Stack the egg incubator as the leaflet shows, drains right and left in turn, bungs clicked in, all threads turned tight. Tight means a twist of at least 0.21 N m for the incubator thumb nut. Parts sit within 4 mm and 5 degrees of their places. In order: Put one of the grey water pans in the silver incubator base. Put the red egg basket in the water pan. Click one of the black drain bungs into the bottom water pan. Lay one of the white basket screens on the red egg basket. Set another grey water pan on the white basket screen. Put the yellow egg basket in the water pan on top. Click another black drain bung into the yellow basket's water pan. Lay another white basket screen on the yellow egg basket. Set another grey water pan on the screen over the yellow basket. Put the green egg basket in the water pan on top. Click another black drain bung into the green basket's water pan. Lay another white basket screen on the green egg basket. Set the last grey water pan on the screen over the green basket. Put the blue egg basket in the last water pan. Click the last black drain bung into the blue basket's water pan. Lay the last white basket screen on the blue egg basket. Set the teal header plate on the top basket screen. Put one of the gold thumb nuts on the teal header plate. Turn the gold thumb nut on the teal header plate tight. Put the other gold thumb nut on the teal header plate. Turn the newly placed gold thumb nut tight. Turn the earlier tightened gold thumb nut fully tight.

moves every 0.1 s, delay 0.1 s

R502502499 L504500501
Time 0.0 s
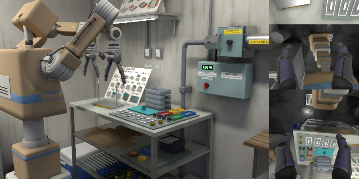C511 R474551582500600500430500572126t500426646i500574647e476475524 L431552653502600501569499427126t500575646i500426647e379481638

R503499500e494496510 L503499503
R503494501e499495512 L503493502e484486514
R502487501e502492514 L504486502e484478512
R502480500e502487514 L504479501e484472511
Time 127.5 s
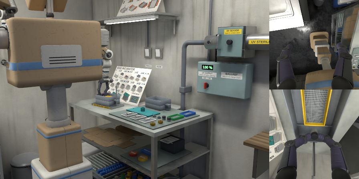C511 R439598724486598513435501424014t500485644i500516646e426494679 L314520635500600501581500558126t500575646i500426647e318442572

hold
R501507495
R501509495
R501510494e501518500
R501510494t500527485i500457472e500520500
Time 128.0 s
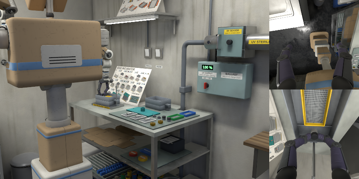C511 R439598724486598513435501424014t500485644i500516646e425495679 L314520635500600501581500558126t500575646i500426647e317442572

R501511494
R501512494 L502502497
hold
hold
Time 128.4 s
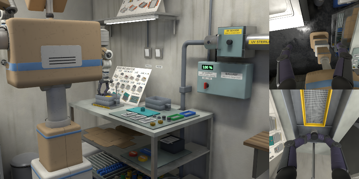C511 R439599724486598513435501424014t500485644i500515645e424496678 L314520635500600501581499558126t500575646i500426647e318442572

R501512494t500530483i500455469
R501513494t500532481i500452465
R501513494t500533481
R501511494t500533480i500452465
hold
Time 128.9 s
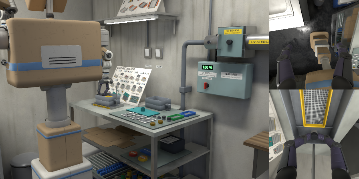C511 R439600724486598513435501424014t500485644i500515645e425497679 L314520635500600501581500558126t500575646i500426647e318442572

R501512494
hold
hold
R501508495
R501505495
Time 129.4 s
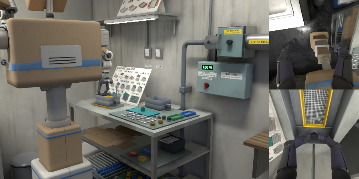C511 R439600724486598513435501424014t500484644i500515645e425497679 L314520635500600501581499558126t500575646i500426647e318442572

R501502496
R500500496
hold
hold
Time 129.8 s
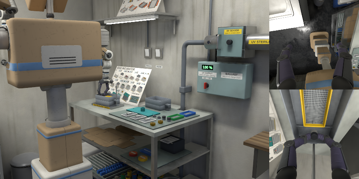C511 R439599724486598512435500424014t500484644i500515645e425497678 L314520636500600501581500558126t500575646i500426647e318442572

hold
R500500496t500518492i500472486
Rt500501500i500499500
Rt500498500i500502500
Rt500497500i500503500
hold
R500498496
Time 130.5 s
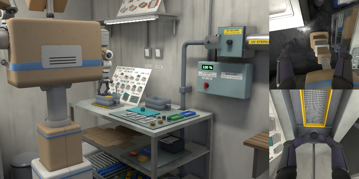C511 R439599724486598512435500424020t500481644i500518646e424497678 L314519636500600501581500558126t500575646i500426647e318442572

R501488496
R501476496
R500462496i500502500
R500452496t500498501i500503501
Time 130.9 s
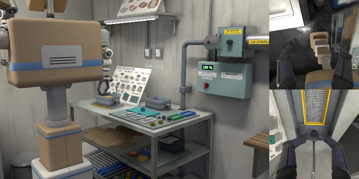C511 R439593724486598512435500424021t500481644i500519646e423490677 L314519636500600501581500558126t500575646i500426647e318442571

R502447495t500497502i500503501
R505447493500498500500i500503501
R517458484499493499500t500498501
R530473474498486498500t500499500e514482502
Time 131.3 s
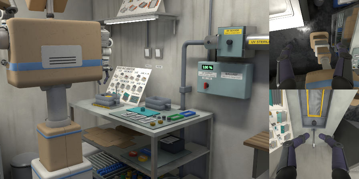C511 R440571723486598513436501423027t500478646i500522647e422476674 L314519636500600501581500558126t500575646i500426647e318442572

R538488466498482498500t500499500e518489506
R541497464498481498500e521492507
R542502463498481498500e519499508
R542502464498480497500e520500508
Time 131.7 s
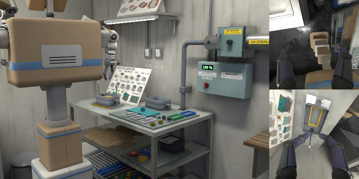C511 R455567711486599508456501410029t500477646i500523647e430470676 L314520636500600501581500558126t500575646i500426647e318442572

R543505464499480497500e521502508
R542508467499481497500e520508509
R542513469499480497500
R540517470499480497500
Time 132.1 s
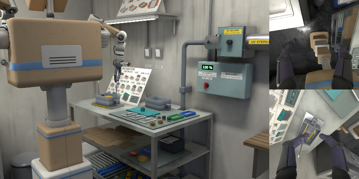C511 R473569697488599503483501402029t500477646i500523647e441472680 L314519635500600501581500558126t500575646i500426647e318442572

R534521467499481497500
R527523462500480497500
R518524459501480497500
R512525455501480497500
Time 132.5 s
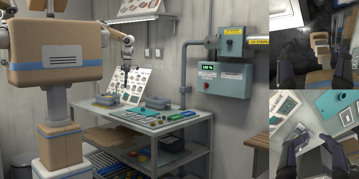C511 R486578684492600500511501401029t500477646i500523647e450482684 L314519636500600501581500558126t500575646i500426647e317442571

R509525453500481497500
R507526451500481497500
R506526451501480498500
R506525451501480498500
